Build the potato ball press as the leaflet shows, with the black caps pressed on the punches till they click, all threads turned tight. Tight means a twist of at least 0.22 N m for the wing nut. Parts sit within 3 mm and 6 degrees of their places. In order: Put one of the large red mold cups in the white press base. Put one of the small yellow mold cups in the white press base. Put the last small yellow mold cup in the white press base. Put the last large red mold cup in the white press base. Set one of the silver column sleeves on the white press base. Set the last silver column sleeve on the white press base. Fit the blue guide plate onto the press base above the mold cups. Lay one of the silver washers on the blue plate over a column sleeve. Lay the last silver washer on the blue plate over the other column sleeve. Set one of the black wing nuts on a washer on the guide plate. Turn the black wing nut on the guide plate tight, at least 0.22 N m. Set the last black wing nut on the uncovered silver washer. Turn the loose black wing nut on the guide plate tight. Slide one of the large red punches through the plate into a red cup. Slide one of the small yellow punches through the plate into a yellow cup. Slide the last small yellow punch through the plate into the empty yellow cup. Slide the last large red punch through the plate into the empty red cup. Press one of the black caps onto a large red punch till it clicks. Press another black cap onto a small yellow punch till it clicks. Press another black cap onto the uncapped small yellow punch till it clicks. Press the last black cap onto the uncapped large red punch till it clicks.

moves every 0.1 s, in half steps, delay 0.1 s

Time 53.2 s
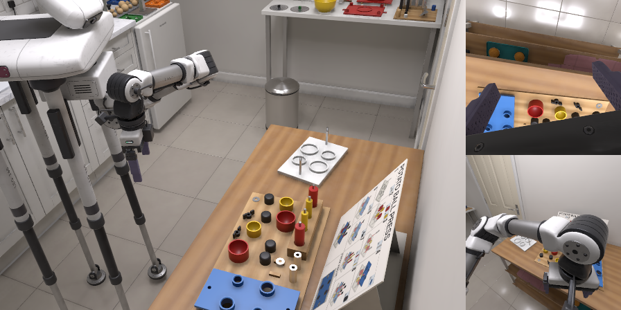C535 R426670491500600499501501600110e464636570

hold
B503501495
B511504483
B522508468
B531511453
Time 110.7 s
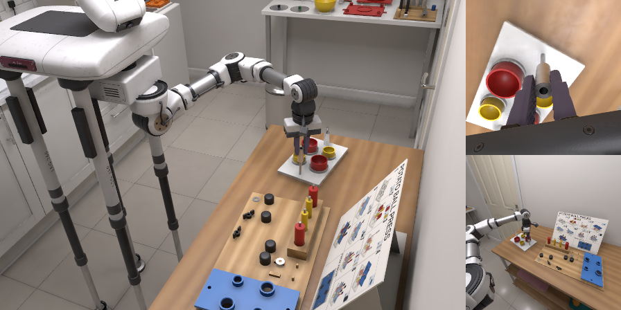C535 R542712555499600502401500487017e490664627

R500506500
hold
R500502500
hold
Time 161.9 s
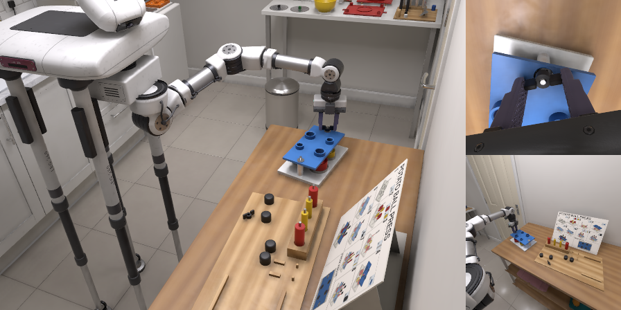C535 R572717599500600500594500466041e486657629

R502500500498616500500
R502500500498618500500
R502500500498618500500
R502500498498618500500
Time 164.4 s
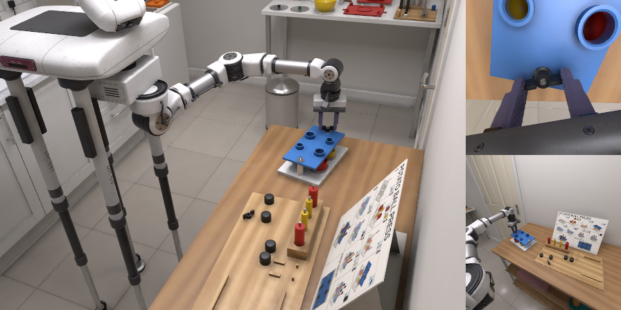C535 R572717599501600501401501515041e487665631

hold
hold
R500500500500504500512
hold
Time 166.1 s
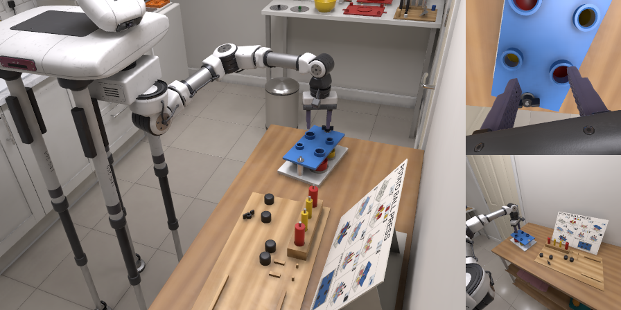C535 R556706580501600501400501504056e482656633

R418512400498476502500
R418514400498476500500
R418514400500476500500
R418514402500476502500
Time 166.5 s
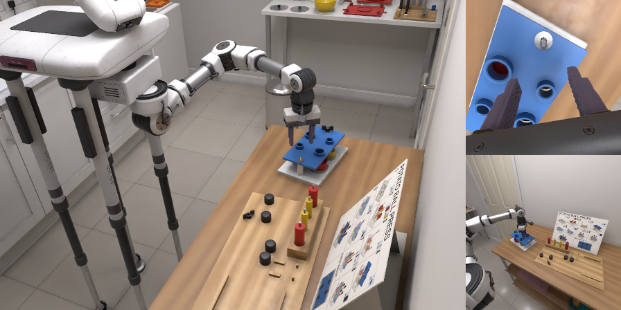C535 R539708559502600501401502486056e484653630

R420514400498476502500
R420514402498476502500
R420514402500476502500
R420516402500476500500e539494439
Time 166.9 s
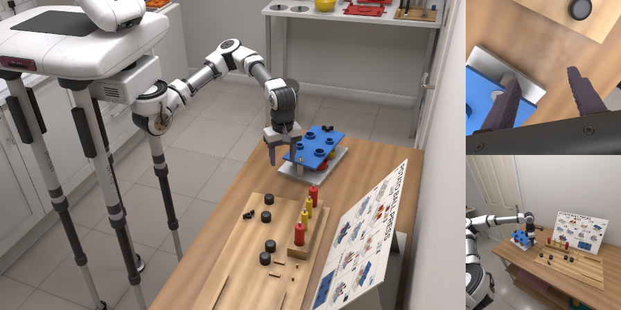C535 R521711537501600500405501468056e490649621

R420520402500476500500e548520434
R422526404498476500500e547522428
R429540410498478500500
R436550422498480502500
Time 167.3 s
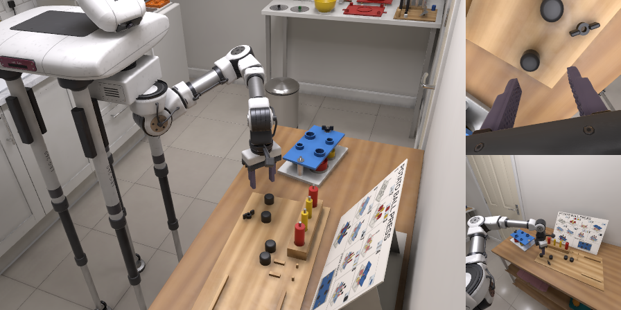C535 R504717516501600500412501452056e500652604

R457550448500486502500
R479542475
R493524493498498500500
R498508500
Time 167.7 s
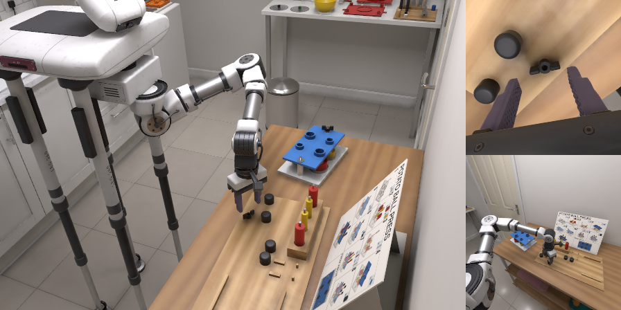C535 R496727507500600501417501445056e503654596

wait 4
R502500500
hold
hold
hold
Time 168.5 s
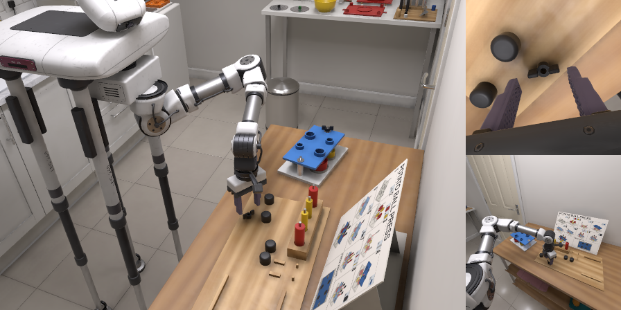C535 R496727507500600500417500445056e503654597

R500516500
R500530500502500500500
R500536500
R500532500500500500474
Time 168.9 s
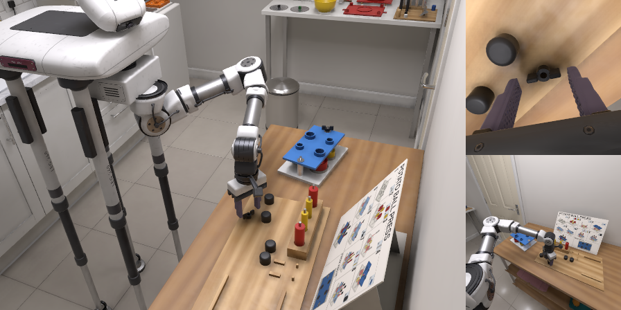C535 R496732507500600501417500445056e504656596

R500520500
hold
hold
hold
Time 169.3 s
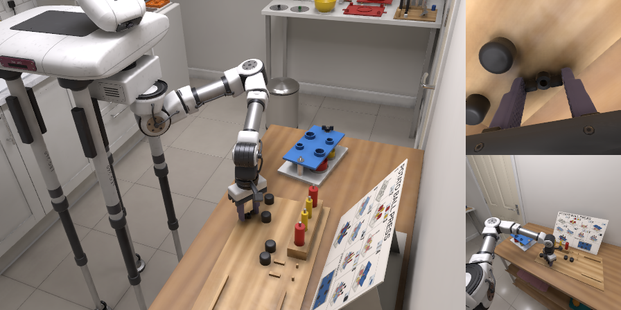C535 R496735507500600500417500445041e504658595

hold
R502498502
R507482507500496500500
R513462515500488500500
R534452535500470500500
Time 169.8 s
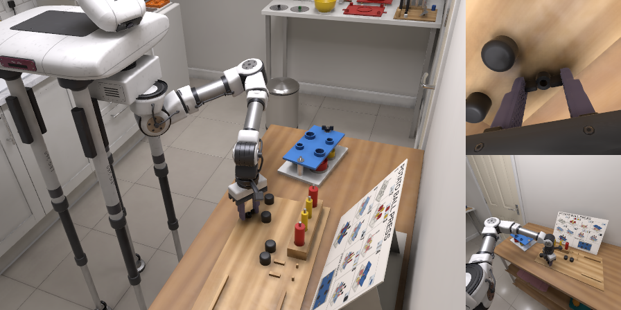C535 R497732508500600500418500443041e503656598

R552452555502452500500
R560458565500444500500
R560464567500444500500
R560468565500446500500
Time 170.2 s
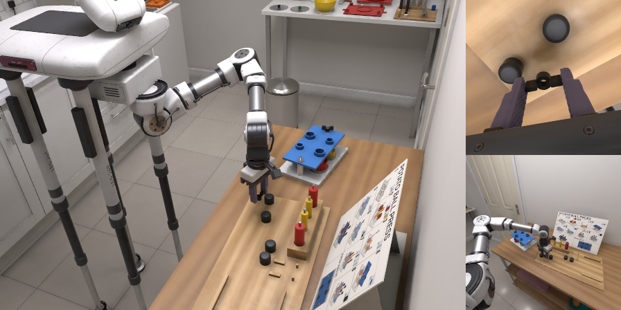C535 R508722520500600500443500418041e496650611

R562470566502446498500e474502550
R562470566502444498500e480520547
R562472566500444500500e477510540
R560472565500446500500e475492532
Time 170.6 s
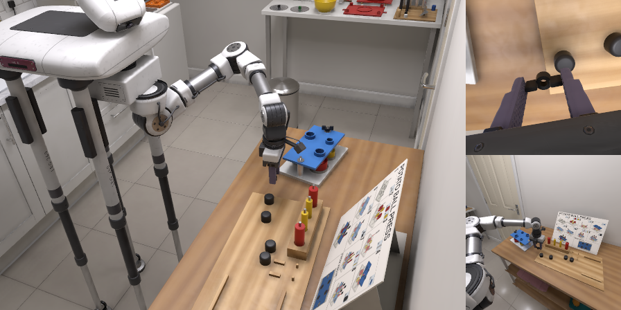C535 R521715534500600500481500402041e491651621

R560470565500446500500
R560470565502446498500
R559472563502446498500e484498519
R547480550500458500500e494520517
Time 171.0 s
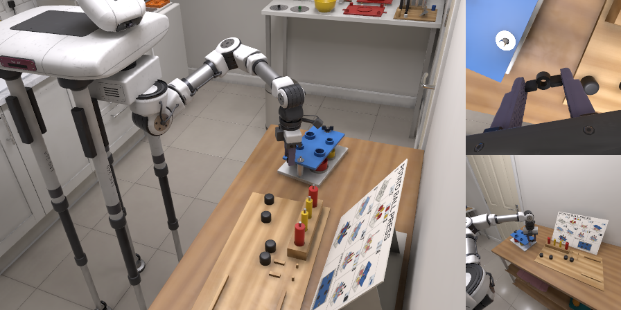C535 R535709548500600501522501402041e486649625

R534490535500470500500e500520512
R517496518
R505500505500496498500
hold
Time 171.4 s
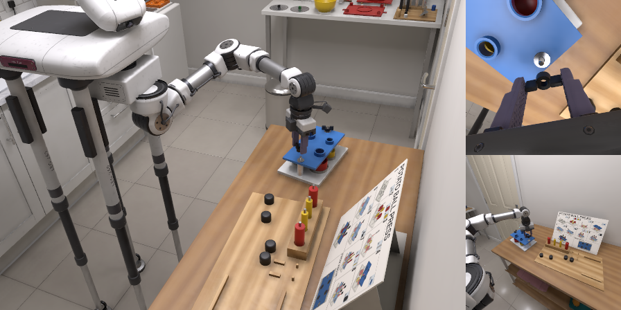C535 R541707555500600500540500408041e486651627

R500500500500500500500
R500502500
R504510501
R507520504
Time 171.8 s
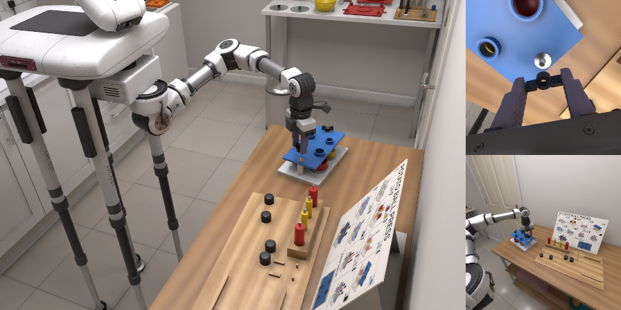C535 R541708555500600501540500408041e486652627

R507524504
R506522501498500500500
R502518500
R500514500
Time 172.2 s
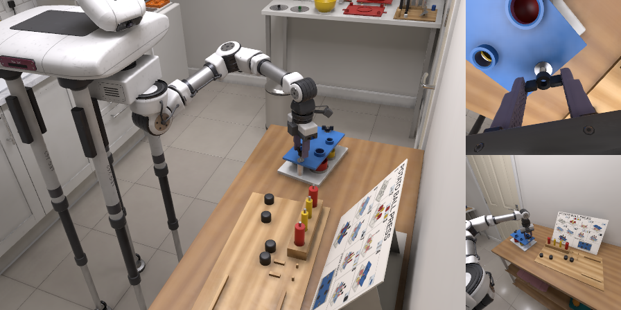C535 R542712556500600500540500408041e486654628

R500518500
R500520500
R500518500
hold
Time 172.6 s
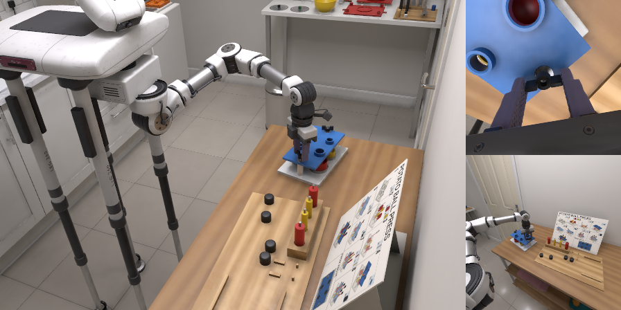C535 R542716556500600500540500408041e487656628

hold
R500502498500550500500
R500502498500600500500
R500502498500618500500
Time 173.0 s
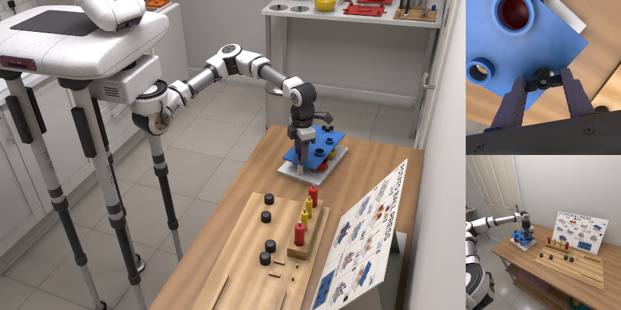C535 R542716556500600500505500400041e487658628

R500502498500620500500
R500502498500622500500
R500502498500614500512
R500502498500572500500
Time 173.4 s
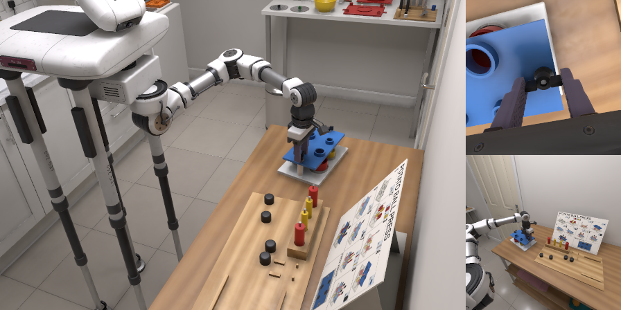C535 R542716556500600500427500431041e488662629

R500502498500528500500
hold
R499498504
R486490520
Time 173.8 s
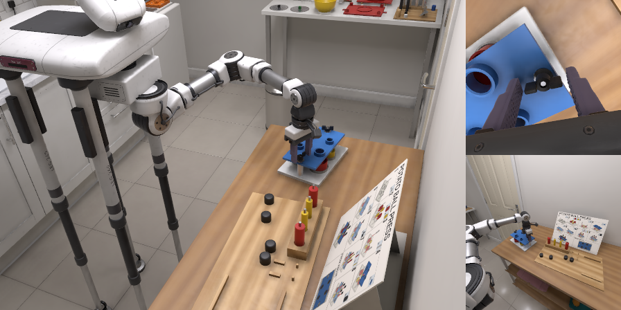C535 R542716556500600500420500441053e488663629

R474484536
R485488542
R507496536
R532500525
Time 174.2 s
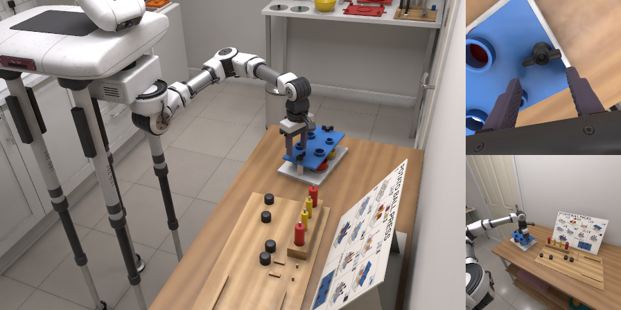C535 R540714563501600500420500441053e483662634

R550500516500498500500
R554500507500492500500
R548502495500486500500
R535502479502484500500
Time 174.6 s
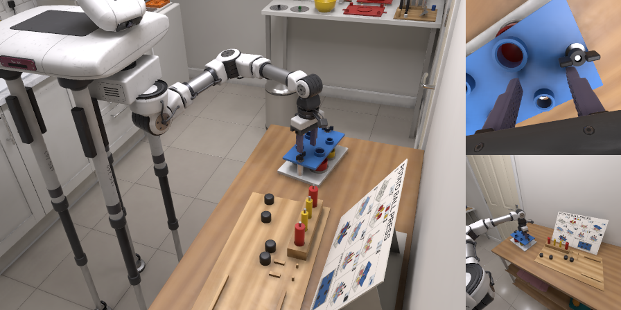C535 R550714565500600500423500436053e487662630

R522500464500484498500
R498500459500484498500
R477500465500482498500
R459500479500482500500e492502511
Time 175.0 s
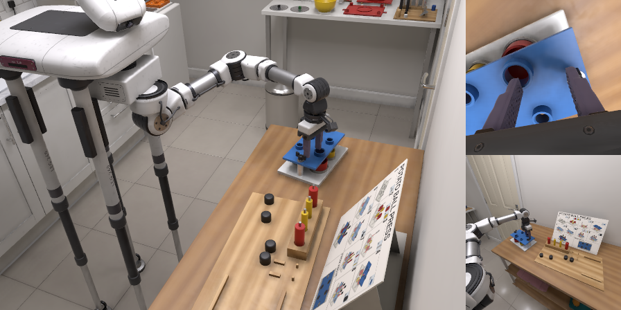C535 R551714558501600501432501427052e490661626

R450500496500482500500
R455500519500482500500
R468500538500484500500
R490500547498484502500
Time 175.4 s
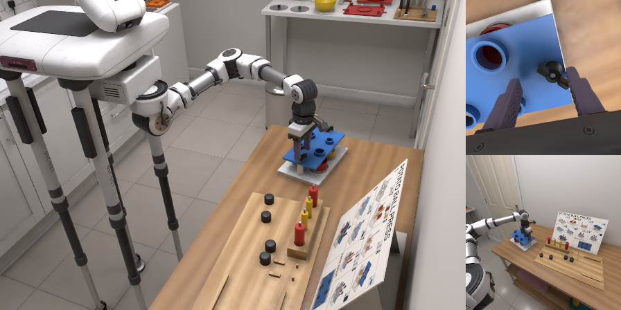C535 R542714561501600501442501419053e485661632

R513502546500484502500
R530502531500484502500
R542500515500482500500
R539500488502482498500
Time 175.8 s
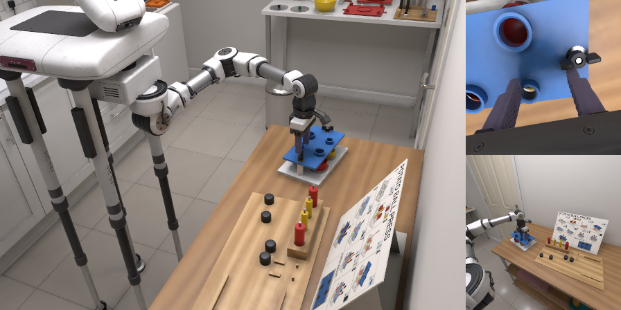C535 R547714567500600499452500412053e484661633

R527500467502482498500
R505500456500484500500
R482500460500484500500
R463500470498482498500
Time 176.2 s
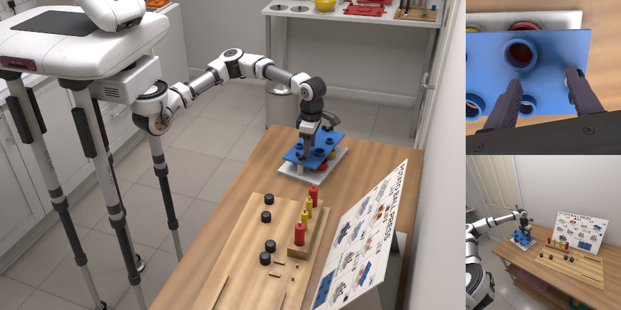C535 R549714560500600501464501407052e488660628

R452500486500482500500
R452500513500484500500
R461500533500484500500
R483500543500484502500
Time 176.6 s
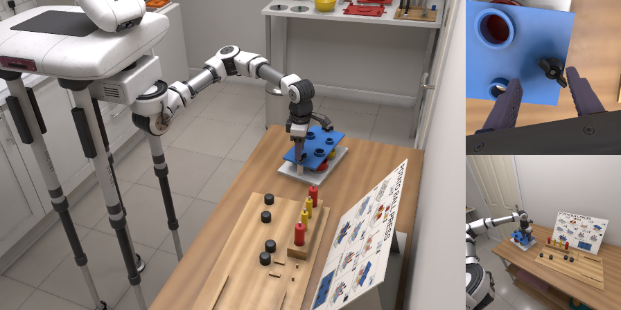C535 R539714561501600500476501403053e483658633

R505500544500484502500
R527502536500482500500
R539502518500482500500
R540502492500482500500
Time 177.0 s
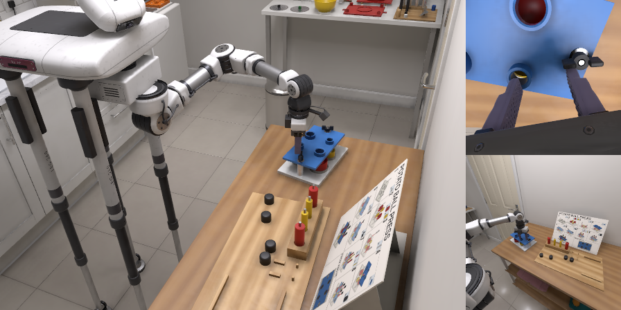C535 R543715568500600500488500401053e481659635

R532500472500482500500
R512500460500484500500
R489500455500484498500
R469500463500484498500
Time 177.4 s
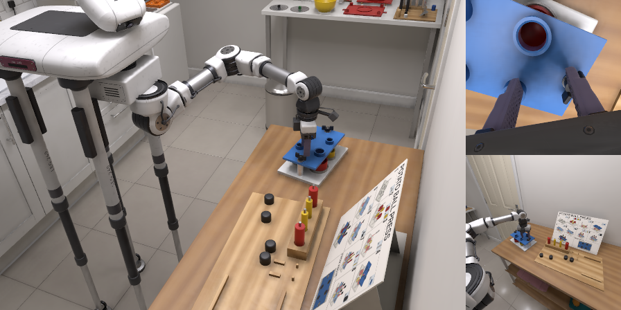C535 R546715561500600500501500400052e486658630

R453500478500484500500
R450500504500482502500e476498526
R456500524500482500500e468502534
R477500540500484500500e469502532
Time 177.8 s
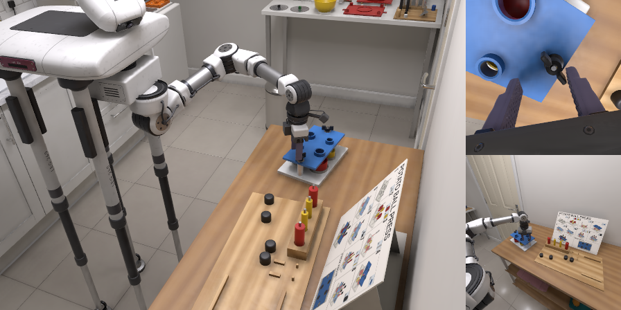C535 R537715561501600501514500401053e482657634

R497500544500484502500e474500525
R521500537500482502500
R536500522500482500500
R541500500500484498500
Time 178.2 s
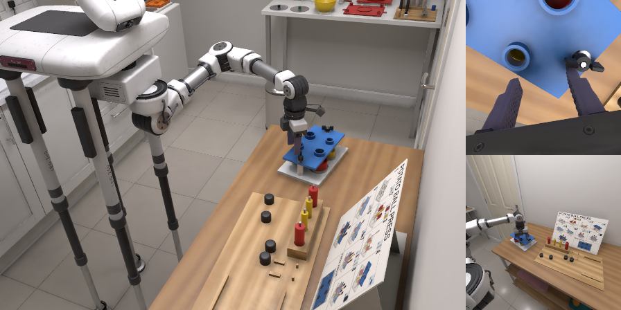C535 R539715568500600500526500404053e480657636

R537500477500484498500
R519500459502482500500
R504500452500484500500
R507500455500490500500
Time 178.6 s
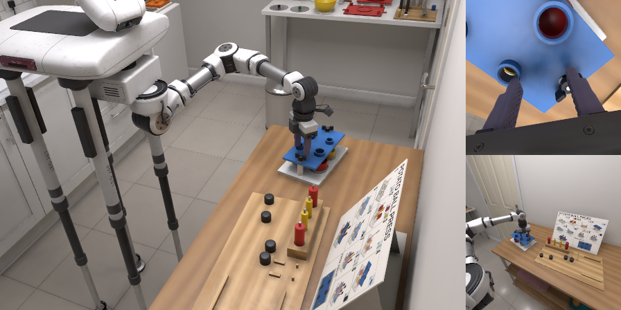C535 R544715561500600500538500408052e485656630

R515502466
R498508479
R476516489
R478512496
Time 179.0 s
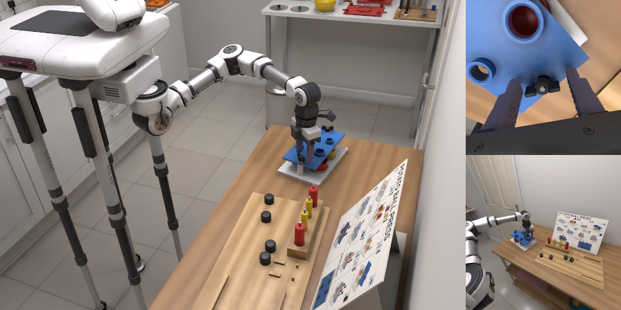C535 R543717556500600500540500408053e488656627

R492504498
R498500500
hold
R500498500500500500477
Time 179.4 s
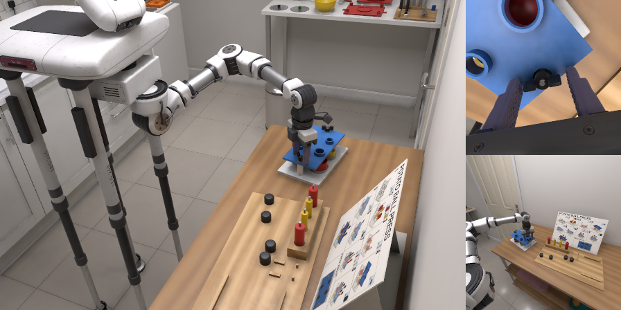C535 R542717555500600500540500408053e487656628

hold
R500500500
hold
hold
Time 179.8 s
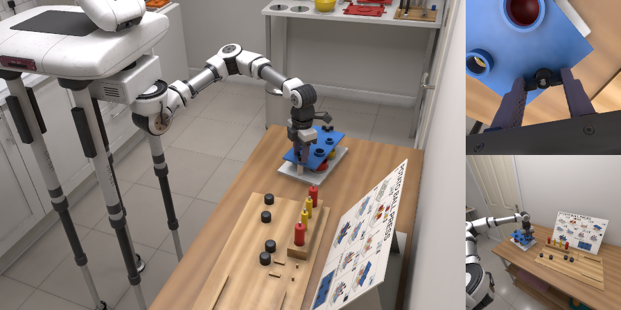C535 R542717556500600501540501408041e487656628

hold
R500500498498508500500
R500500498498548500500
R500500498498592500500
R500500498498614500500
